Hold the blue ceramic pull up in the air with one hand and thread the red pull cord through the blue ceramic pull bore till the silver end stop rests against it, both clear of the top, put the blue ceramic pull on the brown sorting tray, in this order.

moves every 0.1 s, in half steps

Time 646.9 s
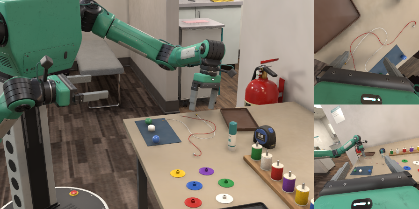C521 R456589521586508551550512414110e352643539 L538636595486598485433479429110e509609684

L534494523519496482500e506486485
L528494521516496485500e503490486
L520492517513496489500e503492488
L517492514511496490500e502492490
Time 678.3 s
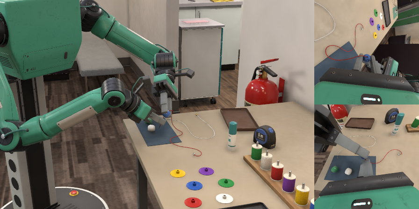C521 R502636562571561534543500410000e379641549 L504629563501562422460429443024e505618696

R493500496 L501494502
R491504496 L505490503
R485506494 L509486506
R470502487 L514480510499498504500
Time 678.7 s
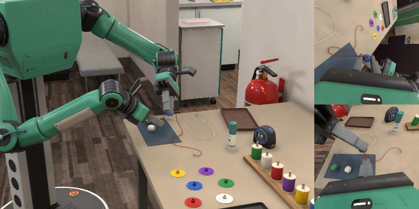C521 R500637561571561534543500410000e377642549 L506627564501562422460428443024e505617697

R455498474 L518474513500496508500
R439492464e455508483 L523468516501496511500
R426488457e446508478 L526464519501494513500
R421486454e438506474 L528460519500492516500
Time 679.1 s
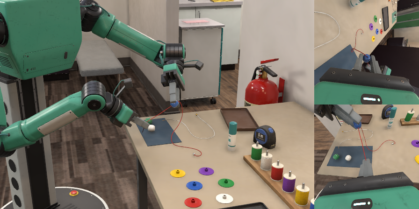C521 R486635552571561534543500410000e367644545 L512620568498562422469425441024e507614699

R421486454 L528460519502492517500
R421486454 L528460519502492515500
R421486452 L528462519502492515500
R421486454e437496478 L528462519502490515500
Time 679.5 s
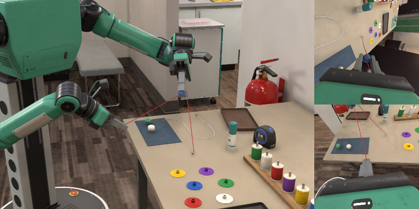C521 R469633542571561534543500410000e352643539 L519612572496563423482423438024e509610701

R421486454e436494482 L528462519502490515500
R420486456e436492482 L528460519501492515500
R421486454e434488482 L528458519500492516500
R423488454e436486484 L528462519502492515500
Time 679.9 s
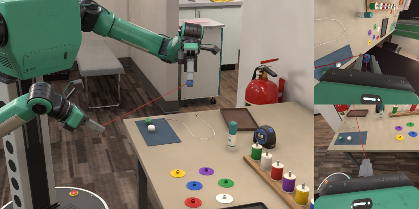C521 R452630532571561534543500410000e337642535 L525604576493564423495423437024e511606702

R425488455e439486487 L528464519502492515500
R438488466 L521470515501494513500
R460492478 L514480512502496507500
R480496489 L508488508
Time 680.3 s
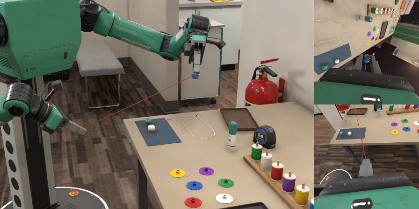C521 R441628526571561534543500410000e326639534 L530599578491564424504424435024e512603702

R493498496 L501494504500498502500
hold
hold
hold
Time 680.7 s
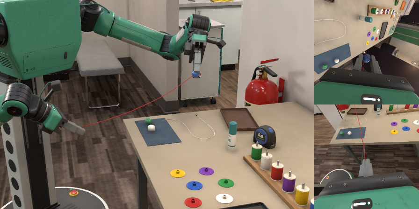C521 R441628525571561534543500410000e325639533 L530598579491564424505424435024e512603702

hold
R500498502
R501498504
hold
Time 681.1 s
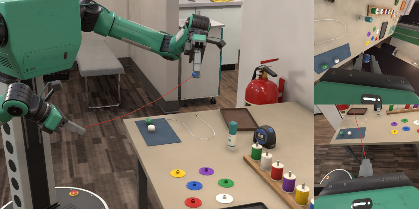C521 R441628526571561534543500410000e325639533 L530599579491564424505424435024e512603702

hold
hold
hold
hold
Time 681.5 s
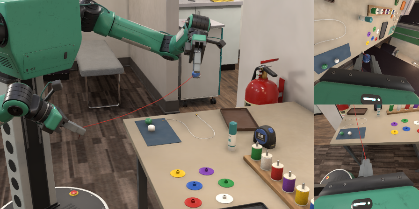C521 R441628526571561534543500410000e325639533 L530599579491564424505424435024e512603702

R496500499 L500498502
R492500498 L505496503
R489502495 L507496506
R489502495 L506494508
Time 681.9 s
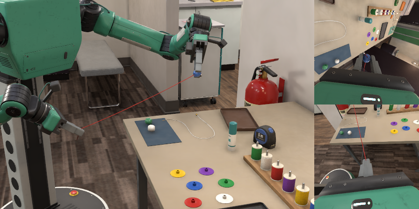C521 R440628525571561534544500410000e324639533 L531598579491564424505424435024e512602702

R489502495 L506494508
R489500495 L509494506
R489502495 L509496506
R498498501 L498498501
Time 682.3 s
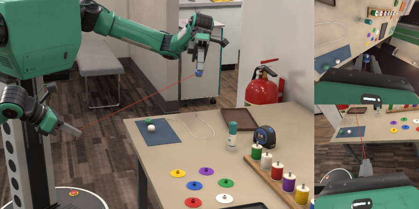C521 R438629524571561534543500410000e322639534 L533598580491564424505424435024e513602703

hold
hold
L500498502
hold
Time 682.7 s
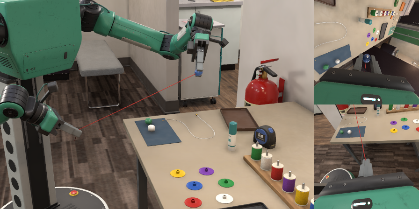C521 R438628524571561534543500410000e322639533 L532598580491564424505424435024e513602703

hold
hold
hold
hold
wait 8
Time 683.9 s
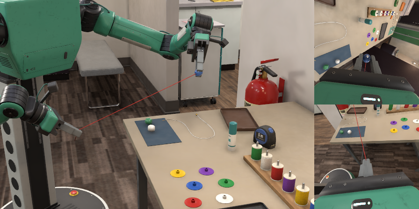C521 R438629524571561534543500410000e322639533 L532598580491564424505424435024e513602703

hold
hold
hold
hold
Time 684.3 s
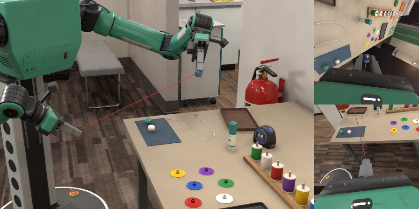C521 R438629524571561534543500410000e322639533 L532598580491564424505424435024e513602703

hold
hold
hold
hold
hold
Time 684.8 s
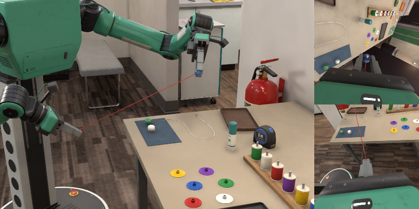C521 R438629524571561534543500410000e322639533 L532598580491564424505424435024e513602703

hold
hold
hold
hold
hold
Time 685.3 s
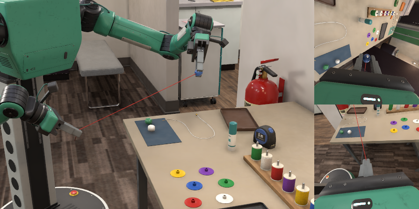C521 R438629524571561534543500410000e322639533 L532598580491564424505424435024e513602703

hold
hold
hold
hold
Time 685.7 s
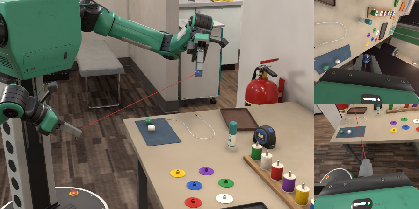C521 R438629524571561534543500410000e322639533 L532598580491564424505424435024e513602703

hold
hold
hold
hold
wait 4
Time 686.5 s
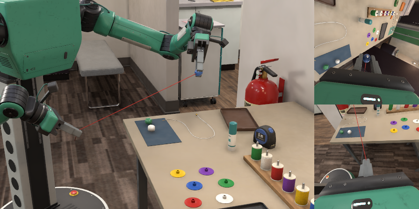C521 R438629524571561534543500410000e322639533 L532598580491564424505424435024e513602703

hold
hold
hold
hold
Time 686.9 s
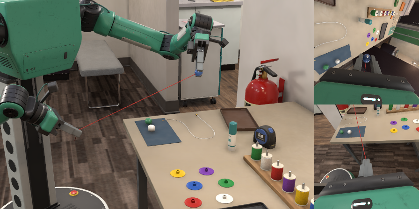C521 R438629524571561534543500410000e322639533 L532598580491564424505424435024e513602703

hold
hold
hold
hold
hold
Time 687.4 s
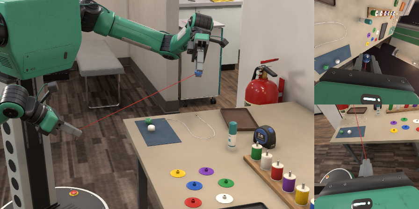C521 R438629524571561534543500410000e322639533 L532598580491564424505424435024e513602703

hold
hold
hold
hold
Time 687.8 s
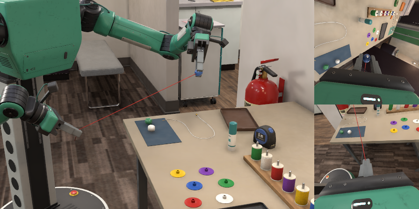C521 R438629524571561534543500410000e322639533 L532598580491564424505424435024e513602703

hold
hold
hold
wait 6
R516500504 L512508509502496499500
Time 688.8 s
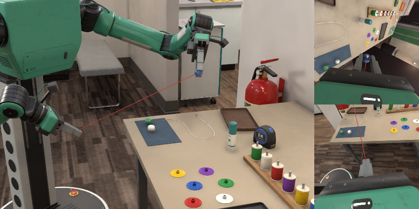C521 R438629524571561534543500410000e322639533 L532598580491564424505424435024e513602703

R535500507 L527522517506490499500
R558502508 L547538528510482502500
R574504510 L561550538514478501500
R580504511 L568556541514476501500
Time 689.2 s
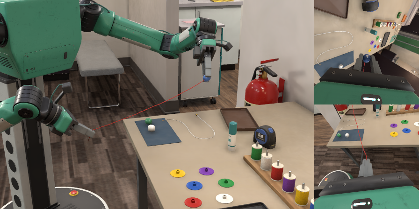C521 R450630525571561535544500410000e333639532 L542606585499569428513429431024e512602706

R580504509 L569558540514474503500
R577508507e577500507 L565562539512472509500
R577512507e576500510 L561566538513472515500
R577514507e572496509 L559568535512474519500
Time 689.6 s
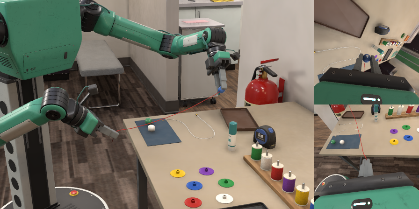C521 R468632527571561535544500410000e349639533 L557620593508576436532437429024e511603709

R577516507e570492509 L559570535511474521500
R575516506e567492510 L555568534509472523500
R570516507e565490512 L552566531509472523500
R552514505e549492510 L538554522508478525500
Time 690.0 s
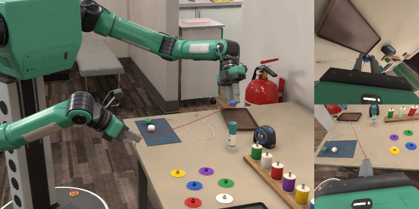C521 R485636528571562535544501410000e364637535 L570635600506582443555450434024e511605706

R535510500e533494508 L521540514507484529500
R517510496 L507528506508490533500
R505508495 L500520502508492533500
R501508494 L496518499508492533500
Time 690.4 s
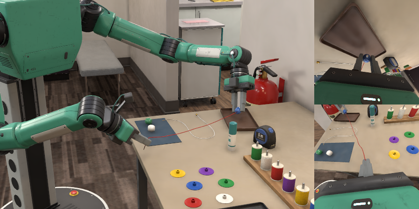C521 R490639528571562535544500410000e368637536 L573643602491585448571469437024e512604697

R503508495 L496518501508492533500
R505508495 L496518501508492533500
R503508495 L496518499509492531500
R501506496 L496514499508494525500
